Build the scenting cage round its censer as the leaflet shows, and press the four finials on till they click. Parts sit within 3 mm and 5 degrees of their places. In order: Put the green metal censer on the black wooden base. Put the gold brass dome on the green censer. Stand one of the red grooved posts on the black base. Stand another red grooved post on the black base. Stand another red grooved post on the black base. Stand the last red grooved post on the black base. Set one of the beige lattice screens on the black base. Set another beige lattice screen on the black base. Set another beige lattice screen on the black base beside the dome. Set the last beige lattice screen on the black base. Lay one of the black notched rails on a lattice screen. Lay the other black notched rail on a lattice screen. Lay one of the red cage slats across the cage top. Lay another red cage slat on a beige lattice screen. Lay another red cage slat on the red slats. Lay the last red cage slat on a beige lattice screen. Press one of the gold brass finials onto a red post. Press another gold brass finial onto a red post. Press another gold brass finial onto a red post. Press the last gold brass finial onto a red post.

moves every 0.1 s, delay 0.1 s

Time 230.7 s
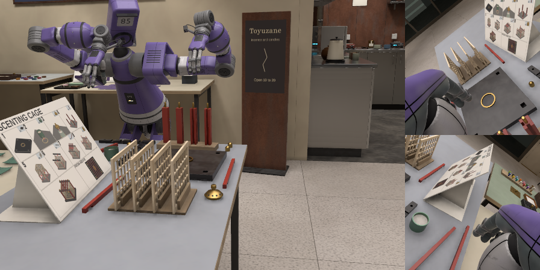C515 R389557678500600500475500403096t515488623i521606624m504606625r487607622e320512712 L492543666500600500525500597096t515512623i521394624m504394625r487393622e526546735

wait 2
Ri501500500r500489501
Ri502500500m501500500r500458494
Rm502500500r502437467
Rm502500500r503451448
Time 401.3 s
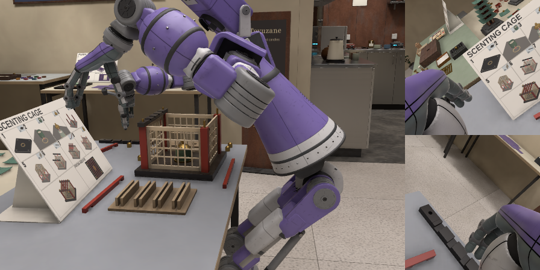C515 R416602669500600500492500600036t514521625i524573625m506573626r490540566e486555676 L439543478500600500598500482096t515512623i521394624m504394625r487393622e518538448

R495520531500519500500
R496519529500518500500
R496515523501514501500
R497510516501510501500
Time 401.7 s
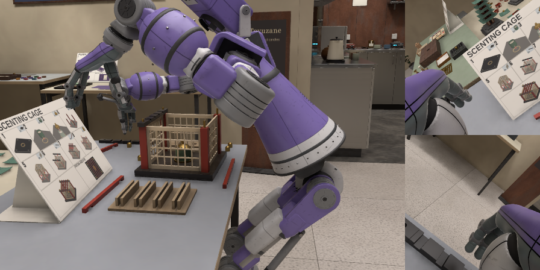C515 R414610682500600500517500598036t514521625i524573625m506573626r490540566e484558673 L439543478500600500598500482096t515512623i521394624m504394625r487393622e518538448

R498505508
hold
R500500500500500500500
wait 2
R499509499
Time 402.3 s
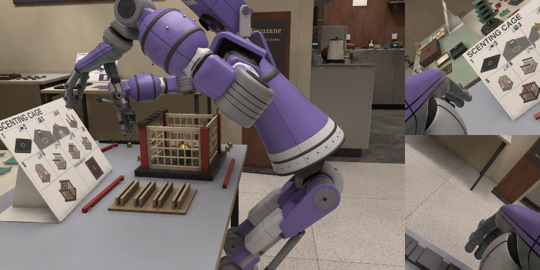C515 R414611683500600500521500598036t514521625i524573625m506573626r490540566e483558672 L439543478500600500598500482096t515512623i521394624m504394625r487393622e518538448

R499519499
R499525499e498507495
R499522500t501505499i500498500m500496499
R499513500t501507499i500496500m500494499
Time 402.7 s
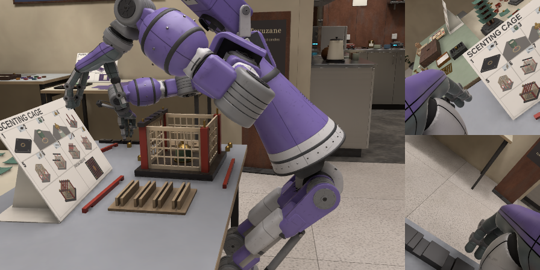C515 R414618683500600500521500598036t514522625i524573625m506573626r490540566e482561670 L439544478500600500598500482096t515512623i521394624m504394625r487393622e518538448

R500506500m500495500
R500502500t500504500i500496500m500496500
Rt500503500i500496500m500496500
Rt500503500i500496500m500495500
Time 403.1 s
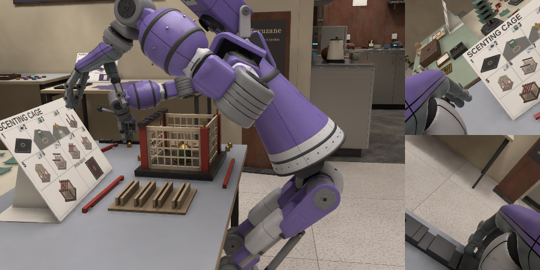C515 R414621683500600500521500598023t515528624i524568625m506566625r490540566e482561669 L439543478500600500598500482096t515512623i521394624m504394625r487393622e518538448

Rt500498500i500496500m500501500
Ri500496500m500501500
Rt500503499i499500500m500498499
Rt500507499m500496499r500501498
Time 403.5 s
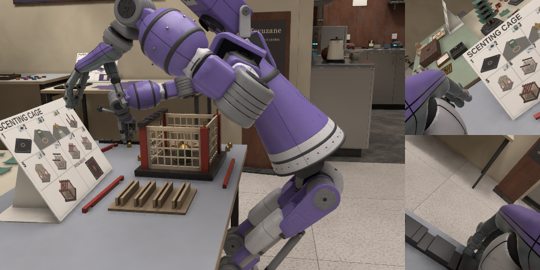C515 R414621683500600500521500598023t515527624i524564625m506565625r490540566e482561669 L439543478500600500598500482096t515512623i521394624m504394625r487393622e518538448

Ri500501500r500500497
R500498500t500504499i500499499
R501490499500499500500r500500497
R502480497500498500500
